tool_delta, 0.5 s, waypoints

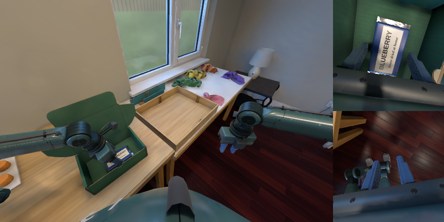R 262 455 268, 1 100 0, 100 -1 -8, 34. L -223 490 261, 22 96 18, 66 0 -75, 80. Base. Camera 527, 0 66 75, 100 0 0

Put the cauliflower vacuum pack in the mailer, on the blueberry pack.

R500500500 L533508394503498504481 B500500500
